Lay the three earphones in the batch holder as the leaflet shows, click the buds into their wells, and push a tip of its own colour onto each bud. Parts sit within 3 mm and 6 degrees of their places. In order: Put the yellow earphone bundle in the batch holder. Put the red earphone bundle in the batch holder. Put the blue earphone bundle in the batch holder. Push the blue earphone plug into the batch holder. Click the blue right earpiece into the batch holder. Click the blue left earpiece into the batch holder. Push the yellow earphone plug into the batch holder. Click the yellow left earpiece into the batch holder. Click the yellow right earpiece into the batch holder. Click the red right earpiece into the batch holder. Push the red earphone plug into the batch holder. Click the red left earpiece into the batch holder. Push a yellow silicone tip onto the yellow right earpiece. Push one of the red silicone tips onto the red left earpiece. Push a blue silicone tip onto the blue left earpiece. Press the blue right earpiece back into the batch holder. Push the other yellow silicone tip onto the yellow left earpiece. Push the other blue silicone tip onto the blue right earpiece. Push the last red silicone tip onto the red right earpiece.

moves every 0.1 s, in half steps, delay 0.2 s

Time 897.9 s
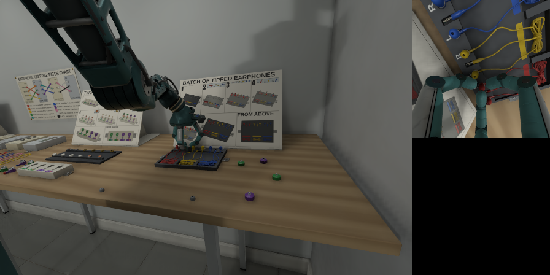C517 R475559413499600501406500467016t500482637i516509636m489506631e460498341

Rt500505500i496498500m499501506
Rt500505500i496498500m500500505
Rt500505500i496498500
Rt500505500i496497500m499500506
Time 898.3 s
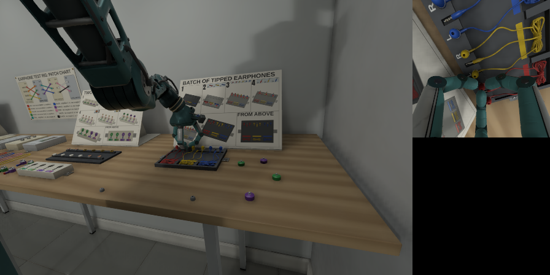C517 R475559413499600501406500467012t500485637i514508636m490506631e460498341

Rt500505500i496497500
Rt500499500i499500500
Rt500499499m499501506
hold
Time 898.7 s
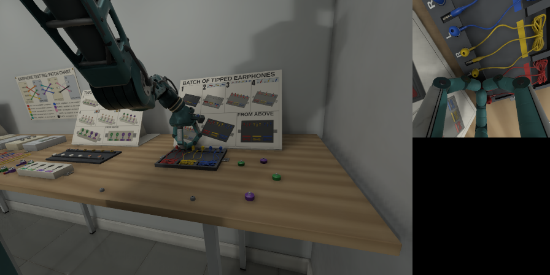C517 R475559413499600501406500466004t500490637i510506637m492505631e460498341

hold
Rm499501506
Rt500502499i497498498m497502505
Rt500503498i495497496m499501503
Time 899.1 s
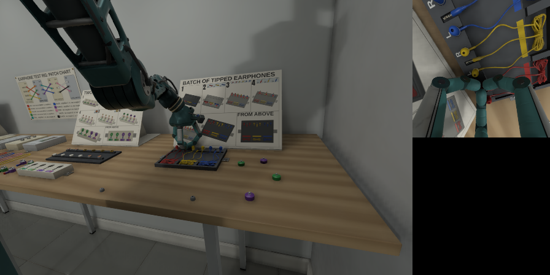C517 R474559413500600501406500466004t500489636i511506637m492504631e460498341

Rt500503498
hold
Rm499500505
hold
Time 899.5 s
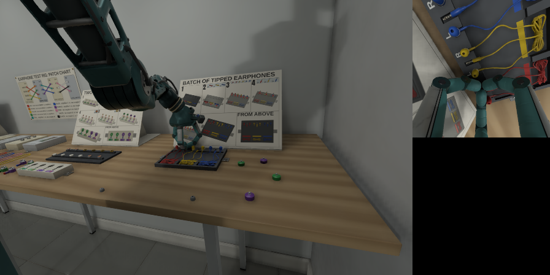C517 R475559413499600501406500467004t500490636i510506636m492505630e460498341

hold
R505502495501512498500
R502490493508526498500
R495490495514540497500m500500503
R484494496518550497500
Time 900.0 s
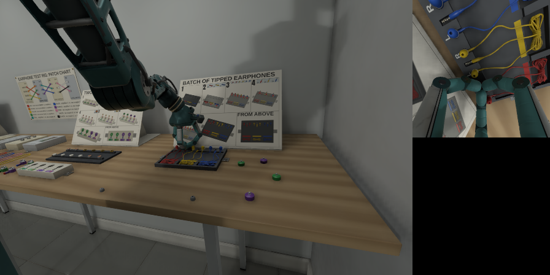C517 R475559413500600503404501472003t500491635i509505636m491505632e460498341

R477496498518552499500t500502499i497499499m501499499
R475498498519552501500
R477500500519550501500t500503502i498499502m502499502
R477504500517544504500i498499502
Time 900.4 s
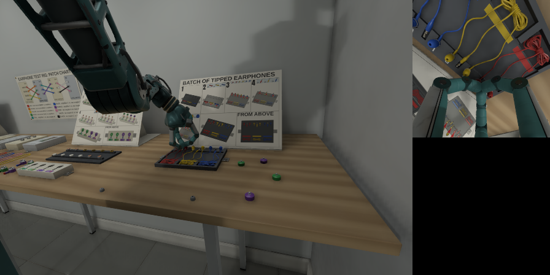C517 R472557412504599515400503506001t500492635i507504634m491505634e457499339

R485512500511528503500t500503501i497498501m502499502
R493520498m504498500
R498518499t500502498i498499498m501499499
R500500500500500500500t500505497i495497496m503498498
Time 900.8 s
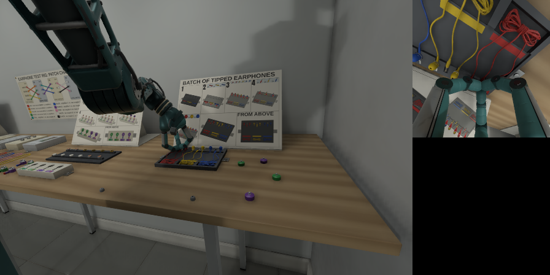C517 R468559413508597523405500532000t500493638i507504638m492505637e454499339

Rt500506496i494496495m504498497
hold
hold
hold
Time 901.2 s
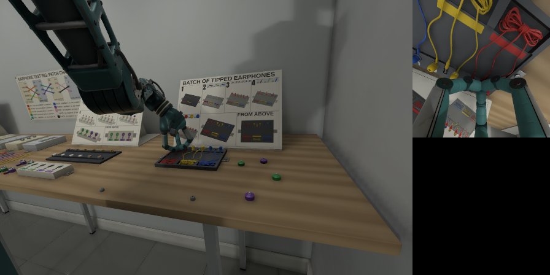C517 R468559413508597524405500533000t500493638i507504637m493504636e454499339

hold
hold
hold
Rt500503497i496497496m503498498
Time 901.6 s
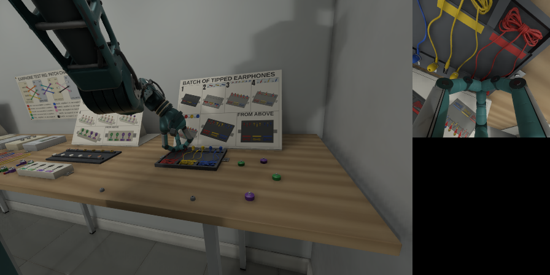C517 R468559413508597524405500532000t500493637i507504637m493504636e454499339

Rt500498498i501500498m499501499
Rt500492499i506503499m495503500
Rt500492500i507504500m494504501
Rt500494500
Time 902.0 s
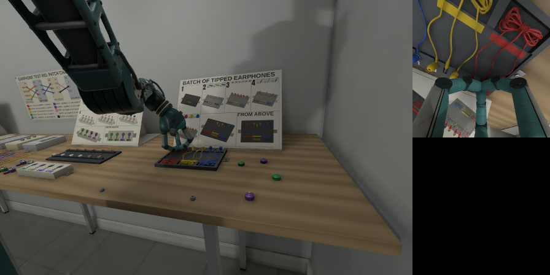C517 R468559413508597524405500532003t500490636i508505636m491505635e454499339

Rm495503502
hold
Rm496502502
hold
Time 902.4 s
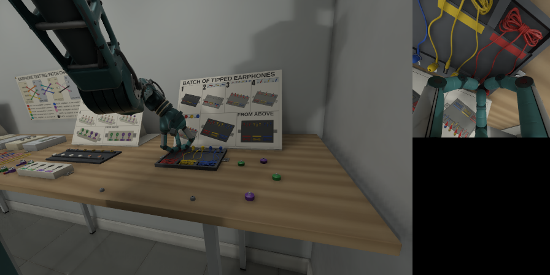C517 R468559413508597524405500532013t500485636i514508637m488507636e454499339

hold
Rm497502502
hold
Rm497502502
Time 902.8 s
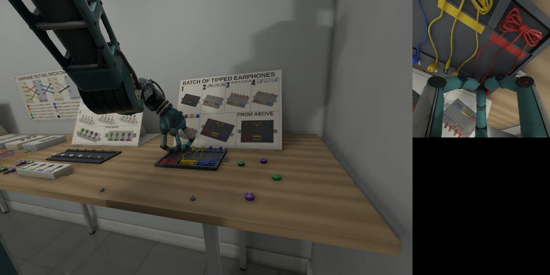C517 R468559413508597524405500532015t500485636i514508637m487508636e454499339

hold
R498500499498498500500
R496500499
hold
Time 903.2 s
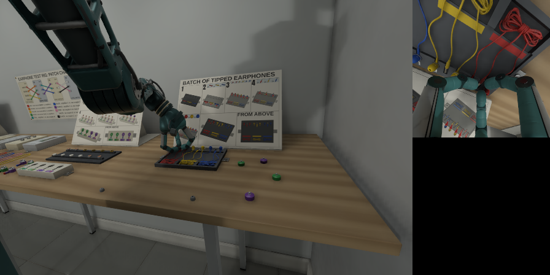C517 R468559413508597524405500532015t500485636i514508637m486508636e454499339

hold
hold
R494482501488498503500t500504501i496498500m503498501
R491466504477498506500t500505500i495497500m504498500
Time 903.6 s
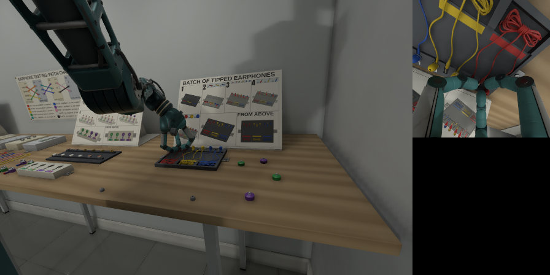C517 R468559413507597523405500532015t500485636i514508637m486508637e454499339

R487470507471500509500t500505500m505497499
R487486507473500509500t500505500i495497500m505497499
R489494507479500507500t500504500i495497500m505497500
R493496504486500503500t500505500i495497500m504497500
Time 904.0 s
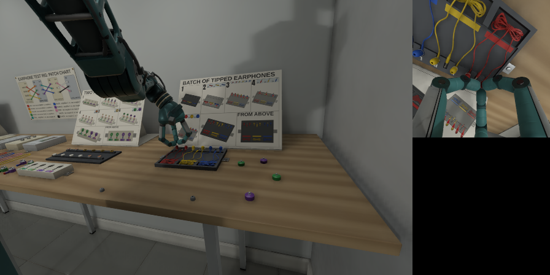C517 R466554413502600508405500531006t500490636i509505637m489506637e454492347

Ri496498499m505497500
Rt500503498i496498497m503498498
Rt500504497i495497495m504497496
Ri494497496
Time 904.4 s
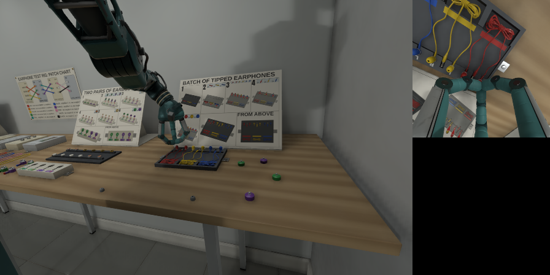C517 R465554413500600500405500531000t500493638i507504639m492504638e454482355

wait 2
R499508494506480499500
R499516488513458495500
R497524482516442492500t500503498i496497496
R497522482519436487500
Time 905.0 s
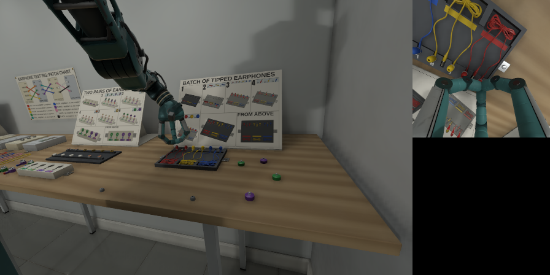C517 R465554414500600502404500527000t500493637i506504638m492504637e454485352

R498524486515448488500
R502526491510468491500
R505520497505486497500
R512510497t500504497i494497495m506496496
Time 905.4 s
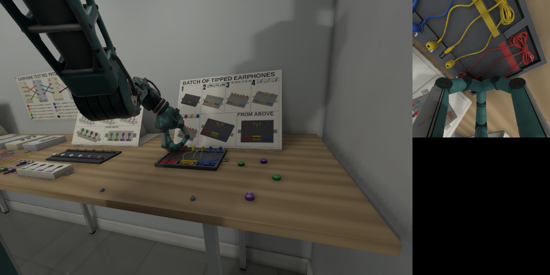C517 R464559410505599514401507487000t500493637i506504638m492504637e453502335

R517502496t500509493i487493489m513492490
R519502495500500500500t500514488i481489481m519489482
R514498498t500515488i480488480m519489481
R506490500m519489482
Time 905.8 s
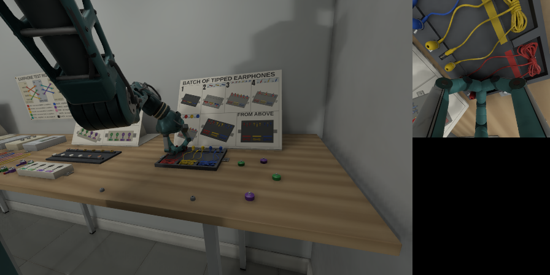C517 R466561410506598517402509480000t500494636i506504637m493504637e454505331

hold
hold
R500500498
hold
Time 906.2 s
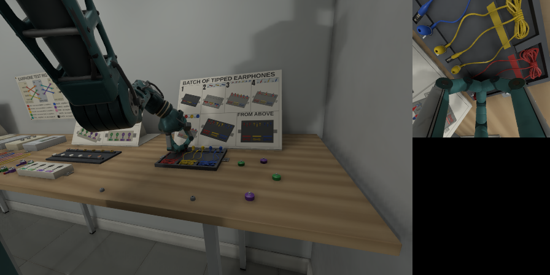C517 R468560410505598517402509480000t500494636i506503637m494503636e455505331

Rt500512491i483490485m515491486
R500498500498500500500t500508494i488493490m510494491
R499482504490500502500t500504497i494496495m505497495
R497462513481500507500t500501499i497498498m502499498
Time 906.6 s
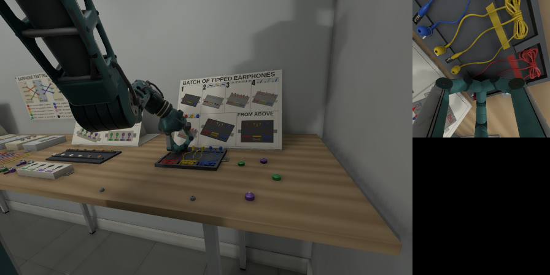C517 R468560409505598517402509480000t500494636i506503637m494503637e455505331

R495462520477500508500t500501499i497499498m502499498
R495480520479500507500t500501499m502499498
R497494513486500503500
R500498506494500501500i497498497
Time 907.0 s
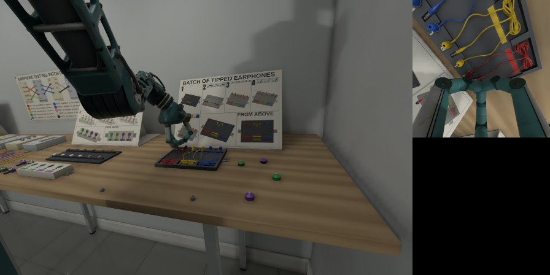C517 R467554412501600504402502479000t500493636i507504637m493504637e455497341

hold
hold
Rt500501499
R500500500
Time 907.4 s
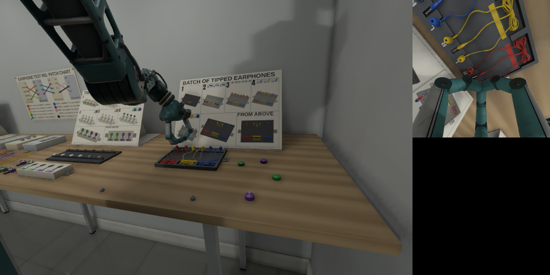C517 R467554413500600500402500479000t500492636i507504637m493504637e455495344

hold
hold
R506516500517500496500
R513532503530500490500m503498498
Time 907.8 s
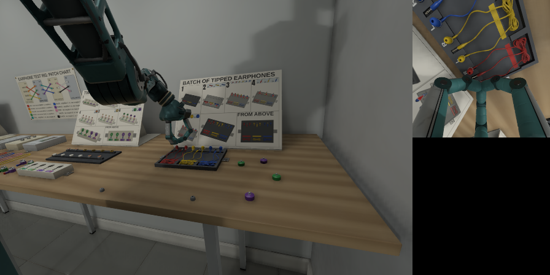C517 R467553413500600500402500479000t500492636i507504637m493504637e455495343

R513536501527500491500i497499498
R506524500514500497500t500501499
R502518500504500499500
hold
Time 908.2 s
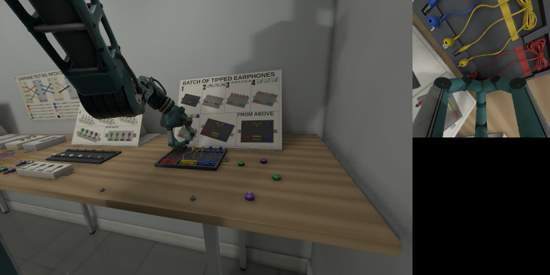C517 R469558414505599516402508480000t500492636i507504637m493504636e455502335

R500508498
R500502498
R500502498
hold
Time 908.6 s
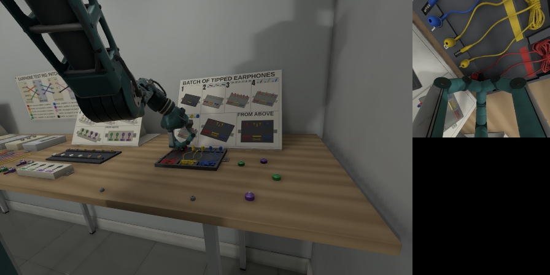C517 R469558414505598518402508480000t500492635i507504637m493504636e456502335

hold
hold
hold
R493484487t500501500i499499498m502499499
